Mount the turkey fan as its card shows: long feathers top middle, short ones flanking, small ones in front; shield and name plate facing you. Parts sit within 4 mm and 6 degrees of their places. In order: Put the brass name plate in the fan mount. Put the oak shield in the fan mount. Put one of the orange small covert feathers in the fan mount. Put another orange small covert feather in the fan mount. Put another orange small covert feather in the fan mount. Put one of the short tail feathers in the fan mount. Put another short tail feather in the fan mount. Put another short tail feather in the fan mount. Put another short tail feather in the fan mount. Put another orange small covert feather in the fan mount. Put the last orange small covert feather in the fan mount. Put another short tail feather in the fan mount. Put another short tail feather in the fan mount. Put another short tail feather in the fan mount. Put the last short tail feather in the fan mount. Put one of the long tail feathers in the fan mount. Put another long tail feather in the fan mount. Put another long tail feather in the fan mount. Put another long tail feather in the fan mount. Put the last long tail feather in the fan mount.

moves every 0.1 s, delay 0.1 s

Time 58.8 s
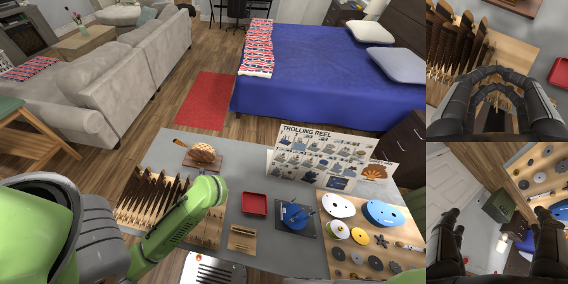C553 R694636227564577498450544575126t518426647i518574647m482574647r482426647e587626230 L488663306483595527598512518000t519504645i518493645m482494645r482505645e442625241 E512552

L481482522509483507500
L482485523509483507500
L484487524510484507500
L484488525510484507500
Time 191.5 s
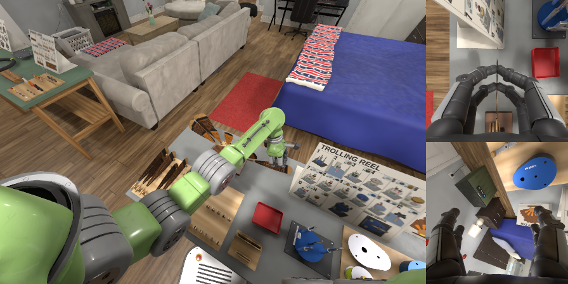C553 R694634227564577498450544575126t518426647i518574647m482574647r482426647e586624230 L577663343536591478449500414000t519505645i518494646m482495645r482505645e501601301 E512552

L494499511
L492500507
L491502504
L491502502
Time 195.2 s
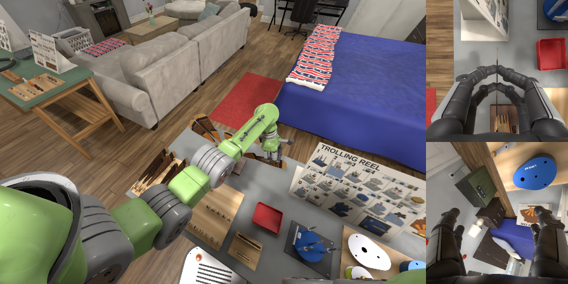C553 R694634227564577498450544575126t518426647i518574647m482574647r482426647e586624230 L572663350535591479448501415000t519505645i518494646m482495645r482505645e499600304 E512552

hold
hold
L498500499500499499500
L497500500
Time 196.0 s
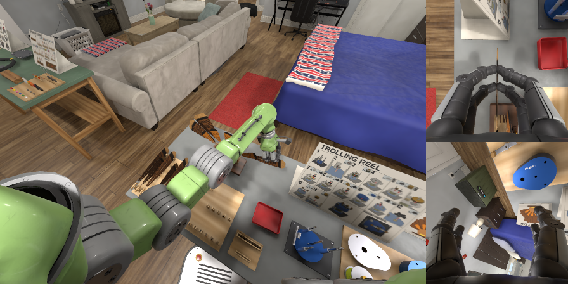C553 R694634227564577498450544575126t518426647i518574647m482574647r482426647e586624230 L571664351536591479449501414000t519505645i518494646m482495645r482505645e499601304 E512552

L494501502
hold
L498499499
hold
L497500499
L494501501
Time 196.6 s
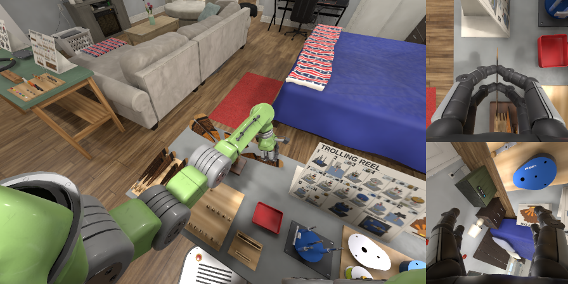C553 R694634227564577498450544575126t518426647i518574647m482574647r482426647e586624230 L569665351536591480449501414000t519505645i518494646m482495645r482506645e498601305 E512552

L491502503
L490502504
L491502504
L492502503
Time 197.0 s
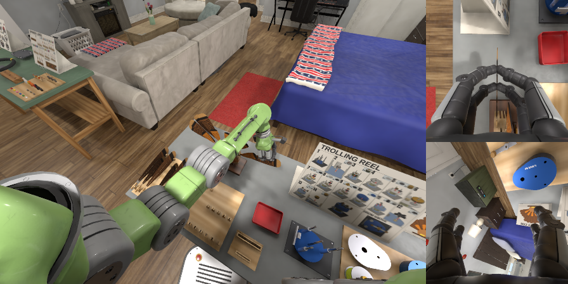C553 R694634227564577498450544575126t518426647i518574647m482574647r482426647e586624230 L567666353536591479449501414000t519505645i518494646m482495645r482505645e496602305 E512552

L493501502
L495500501
hold
hold
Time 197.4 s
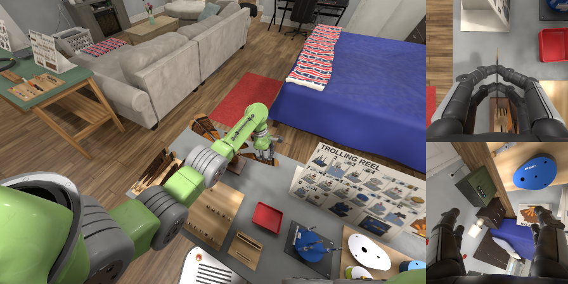C553 R694634227564577498450544575126t518426647i518574647m482574647r482426647e586624230 L565666354537591480449501414000t519505645i518494646m482495645r482506645e495602306 E512552

hold
L498500499t500477485i500536474m500535474r500467478
L499500498t500492496i500514494m500514494r500487495
L499499499t500501500i500500501m500500501r500500501
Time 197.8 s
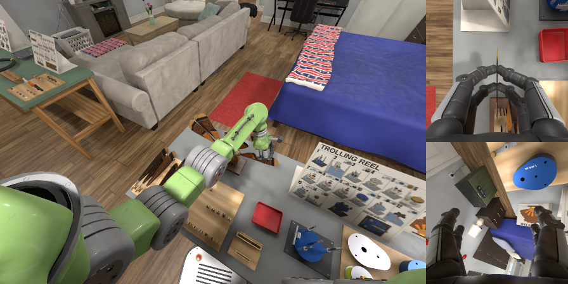C553 R694634227564577498450544575126t518426647i518574647m482574647r482426647e586624230 L565666354536591479449501414000t519505645i518494646m482495645r482506645e495602306 E512552

L499497499t500501500i500499500m500499500r500501500
L497492500t500501499i500498499m500499499r500501499
L494485501t500501500m500499499r500501499
L491476504499499501500t500503499i500497499m500497499r500503499
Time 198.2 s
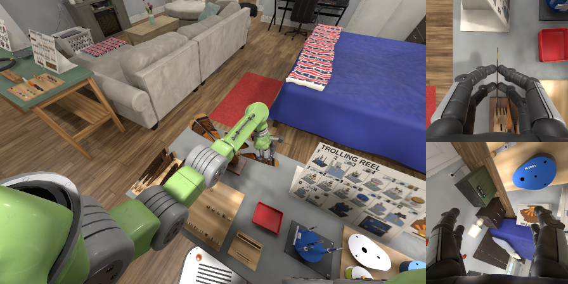C553 R694634227564577498450544575126t518426647i518574647m482574647r482426647e586624230 L565665354536591479449501414000t519508646i518491647m482492646r482508646e495602305 E512552

L488470506498498501500e497487506
L482467510497496502500t500503500i500497500m500496500r500503500e495484509
L474468512495494504500i500497501m500497501r500503501e493485511
L467467512494492505500t500502502
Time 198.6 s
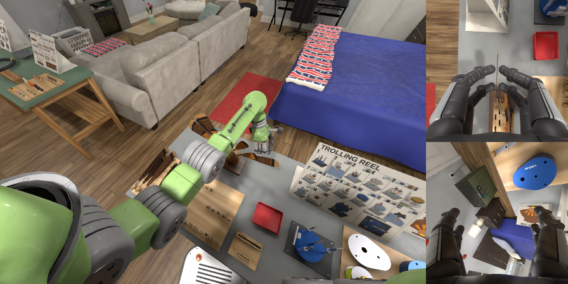C553 R694634227564577498450544575126t518426647i518574647m482574647r482426647e586624230 L560654357535591479452498412006t519510645i518489646m482489646r482511646e493598307 E512552

L462469510493491506500m500498501e487487510
L458474504493491506500t500502501e484490505
Re503502500 L455482498493491505500e480496499
L450490492493491505500
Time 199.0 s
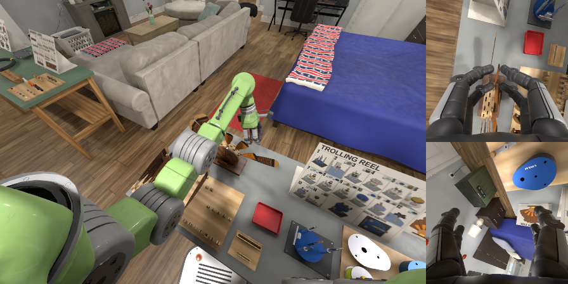C553 R694635227564577498450544575126t518426647i518574647m482574647r482426647e586624230 L545642361531592475464487408010t519513647i518487647m482487647r482513646e487593310 E512552

L446499489493491505500
L447505491493491505500e475505491
L449515492493491505500e477513492
L450520496494489505500
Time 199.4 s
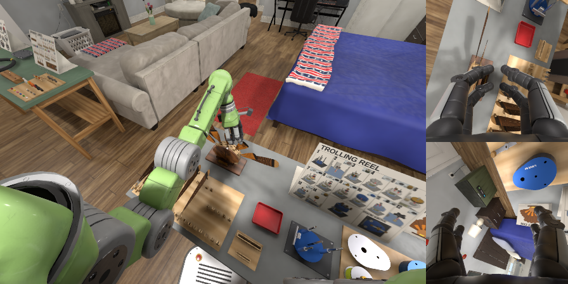C553 R694634227564577498450544575126t518426647i518574647m482574647r482426647e587625230 L524640358530591471478477405011t519514647i518487647m482487647r482513646e476594305 E512552

L450522498496486505500
L448522498498484506500
L448519498500483506500
L449516498502483507500
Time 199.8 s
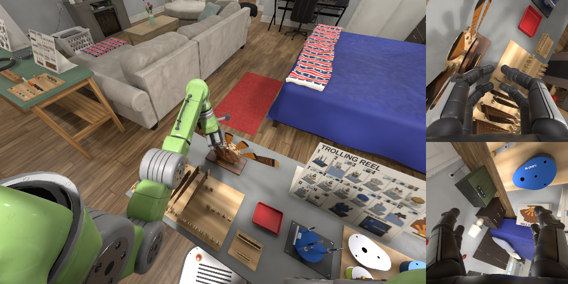C553 R694634227564577498450544575126t518426647i518574647m482574647r482426647e587624230 L503648357529592472499471404011t519514647i518487647m482487647r482513646e466599300 E512552

L452514497502482507500
L453513497502482506500
L453513498503482506500
L454513498503483507500
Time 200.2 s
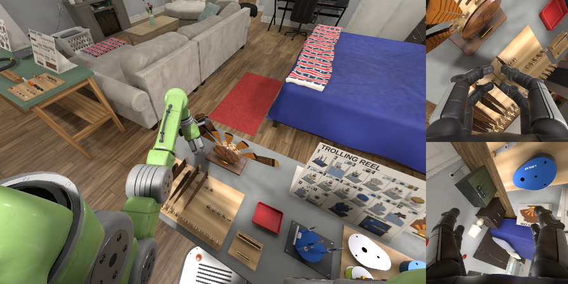C553 R694634227564577498450544575126t518426647i518574647m482574647r482426647e587624230 L482655357527595482527475407011t519514647i518487647m482487647r482513646e458605292 E512552

L454512498503483507500
L454511497503482506500
L454511497504482506500t500498500i500502500m500502500r500499500
L454511497504482506500t500496499i500506498m500506498r500495498
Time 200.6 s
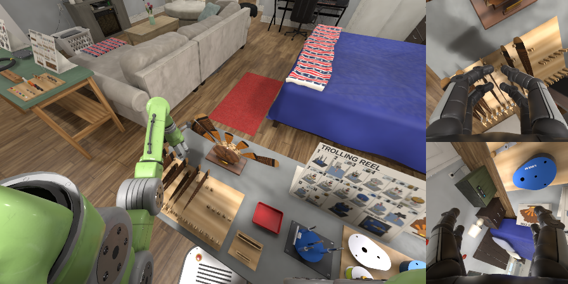C553 R694634227564577498450544575126t518426647i518574647m482574647r482426647e587624230 L462660357522597493553483417011t519514647i518487647m482487647r482513646e453609284 E512552

L455512497503483506500t500498500i500502500m500502500r500499500
L457512497503483506500t500496499i500506498m500506498r500494498
L459513497503484506500t500501501i500498501m500498501r500501501
L464513498503486505500
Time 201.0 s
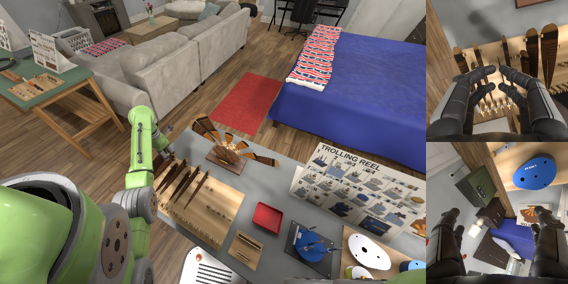C553 R694634227564577498450544575126t518426647i518574647m482574647r482426647e587624230 L444665356514599503573491433004t519510646i518490646m482490646r482510646e449614280 E512552

L470513498503488504500
L476515499502490503500t500501500
L481517499501492503500
L489519500501495502500
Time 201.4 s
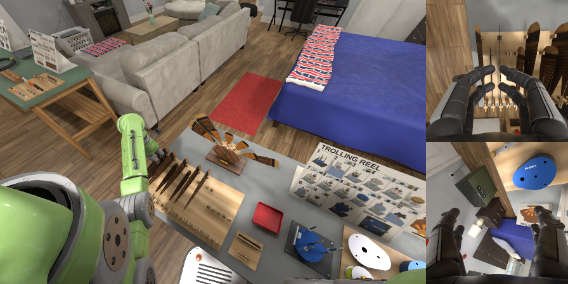C553 R694634227564577498450544575126t518426647i518574647m482574647r482426647e587624230 L430671356508599508585498447007t519511647i518489647m482489647r482511646e447617277 E512552

L496519501
L499516501
L501512500
L501507499
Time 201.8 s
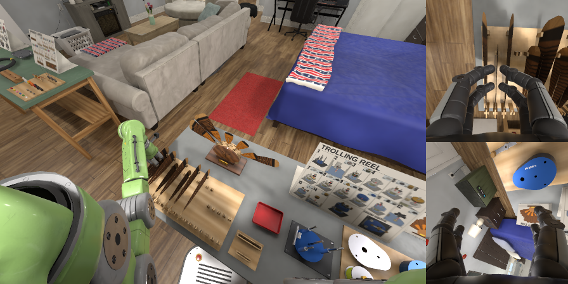C553 R694634227564577498450544575126t518426647i518574647m482574647r482426647e588624230 L427679356506599509587499451007t519512647i518489647m482489647r482511646e447620277 E512552

hold
hold
hold
hold
hold
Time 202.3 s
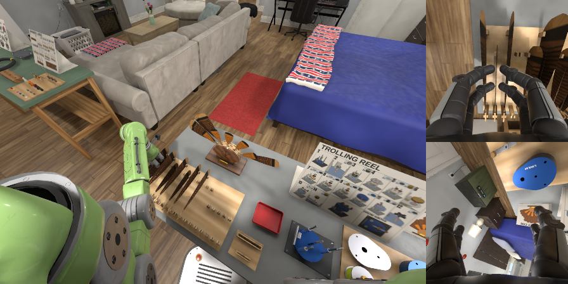C553 R694634227564577498450544575126t518426647i518574647m482574647r482426647e587624230 L428681356506599509587500451007t519512647i518489647m482489647r482511646e447621277 E512552

L500500500
hold
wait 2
L499501501500501500500
L499503502
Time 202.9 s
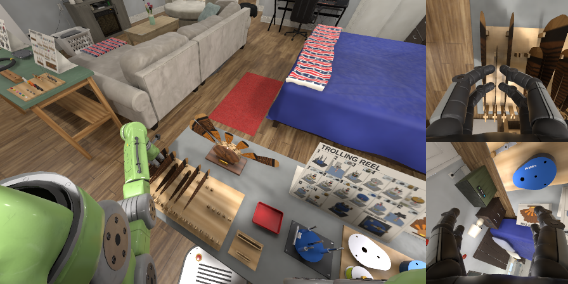C553 R694634227564577498450544575126t518426647i518574647m482574647r482426647e587624230 L428681357506599509587500451007t519512647i518489647m482489647r482511646e447621277 E512552

L499506501501501501500
L499508500
L500507500
L500504500
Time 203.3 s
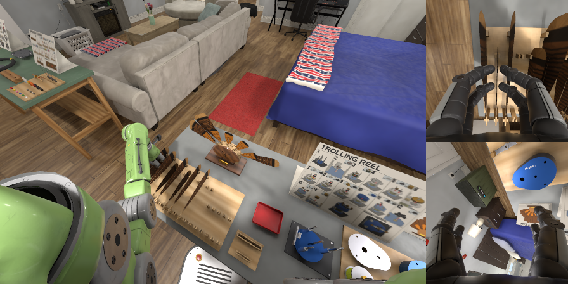C553 R694634227564577498450544575126t518426647i518574647m482574647r482426647e587624230 L428684357505599509586501450007t519512647i518489647m482489647r482511646e447622278 E512552

L499503499
Le499511502
Le499510502
Lt500497500i500503500m500503500r500498500e499509502
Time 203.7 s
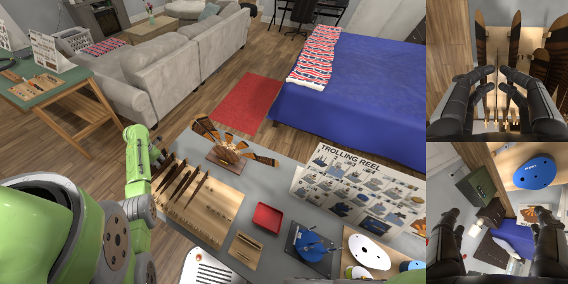C553 R694634227564577498450544575126t518426647i518574647m482574647r482426647e587624230 L428685358505599509586501450007t519512647i518489647m482489647r482511646e447623278 E512552

Lt500495500i500505500m500505500r500496500e499507502
Lt500495500m500505500e499506502
Lt500495500i500505500m500505500r500495500e499506502
Lt500494497i500509496m500509496r500492496e499506502
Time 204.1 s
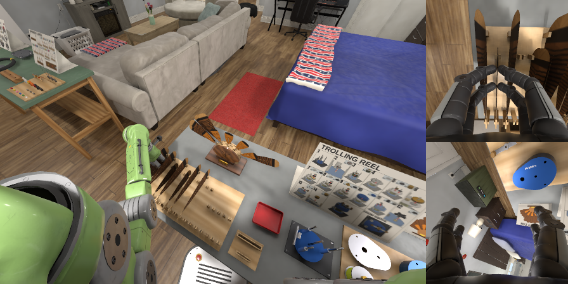C553 R694634227564577498450544575126t518426647i518574647m482574647r482426647e587624230 L428685358505599509586501450000t519508647i518492647m482492647r482508647e447624278 E512552

Lt500481489i500527483m500527483r500474484e499506502
Lt500470479i500541467m500541467r500460468e499506502
L499500500t500468476i500544462m500544463r500457464
Li500543463m500543464r500458465
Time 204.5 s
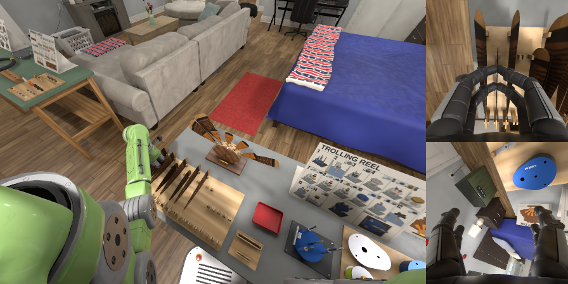C553 R694634227564577498450544575126t518426647i518574647m482574647r482426647e587624230 L428685358505599509586501450000t519505646i518494646m482494646r482506645e447624278 E512552

L500498499r500458466
L500491499t500470478
L499482499
L500473499500501499500
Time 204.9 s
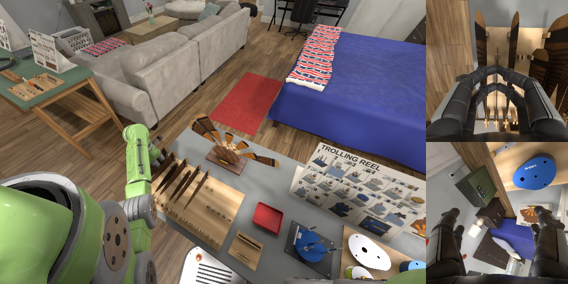C553 R694634227564577498450544575126t518426647i518574647m482574647r482426647e588624230 L428684358505599510586501450000t519505645i518494646m482494645r482505645e447623278 E512552

L503467499500503499500
L509465499501506498500
L516467497501508497500
L526471493501510496500
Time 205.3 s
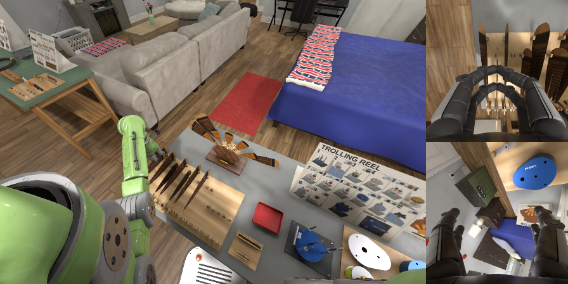C553 R694634227564577498450544575126t518426647i518574647m482574647r482426647e587624230 L430671358506599510584500446000t519505645i518494646m482495645r482505645e447618278 E512552

L536477489501511495500
L543481486501513495500
L546483484501514495500
L548485483500514494500
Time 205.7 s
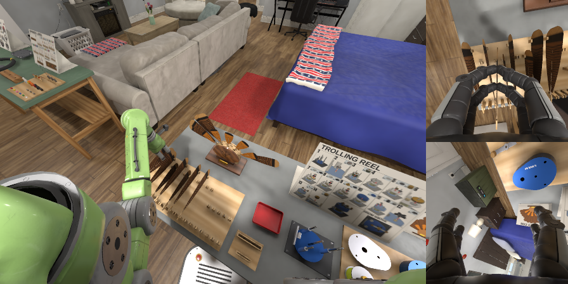C553 R694634227564577498450544575126t518426647i518574647m482574647r482426647e587624230 L445661354514598511574498433000t519505645i518494646m482495645r482505645e451614273 E512552

L548487482500514494500
L548488482500514494500
L548488483501514494500
L548488483501514494500
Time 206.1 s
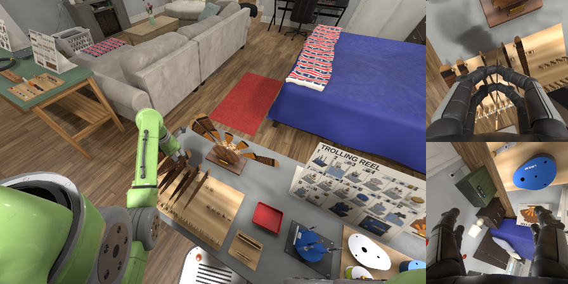C553 R694634227564577498450544575126t518426647i518574647m482574647r482426647e587625230 L465654347522597509559494419000t519505645i518494646m482495645r482505645e454613267 E512552

L548489482500514494500
L549490482500515494500
L549490482501515493500
L549491482501515493500
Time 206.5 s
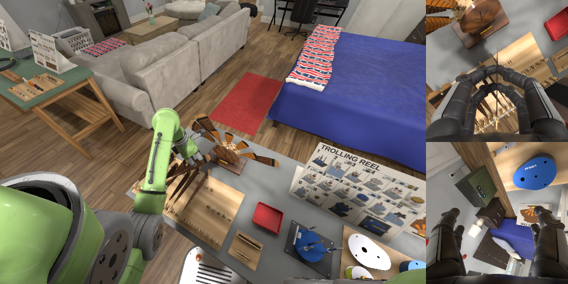C553 R694634227564577498450544575126t518426647i518574647m482574647r482426647e587625230 L486650340531595505541492409000t519505645i518494646m482495645r482505645e457614264 E512552

L549491483501515494500
L549491483501515494500
L549490483501515493500
L549491483501516493500
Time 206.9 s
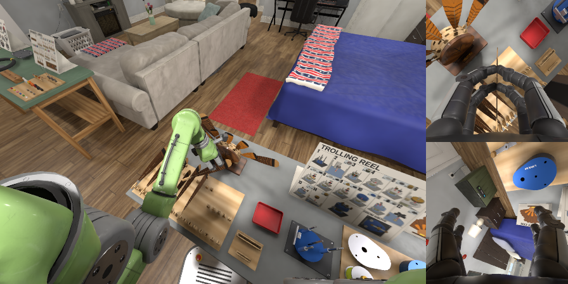C553 R694634227564577498450544575126t518426647i518574647m482574647r482426647e587624230 L508646333538592500520491402000t519505645i518494646m482495645r482505645e459613265 E512552

L549491484501516494500
L550492484501516494500
L550492485501516494500
L550492485501515493500
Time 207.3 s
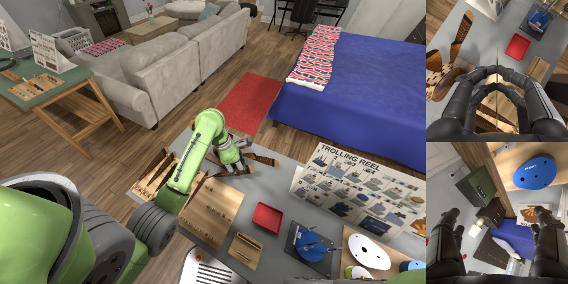C553 R694634227564577498450544575126t518426647i518574647m482574647r482426647e587625230 L529642326545589491496492400000t519505645i518494646m482495645r482505645e465612269 E512552

L550492485501515493500
L550493486501515494500
L549494486501515494500
L546494487501514494500
